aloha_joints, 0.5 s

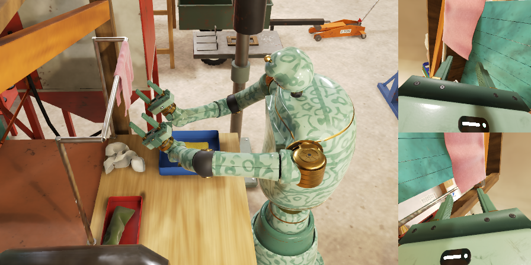R joints 38 29 -36 93 -96 -54 57, 615 -233 314, 65 1 76, -76 0 65, 56. L joints 94 -6 -127 67 10 -132 86, 616 -29 313, 65 0 76, 76 0 -65, 54. Torso joints 331. Base. Camera 403 1072 1235, 0 -75 -66, -100 1 0
[1.637, -0.101, -2.219, 1.169, 0.173, -2.304, 1.492, 0.49, 0.664, 0.502, -0.634, 1.615, -1.676, -0.951, 0.990, 0.51, 0.331, 0.000, 0.000, 0.000]

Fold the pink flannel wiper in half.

[1.675, -0.108, -2.228, 1.146, 0.176, -2.243, 1.475, 0.49, 0.714, 0.489, -0.631, 1.588, -1.663, -0.914, 0.969, 0.49, 0.331, 0.000, 0.000, 0.000]
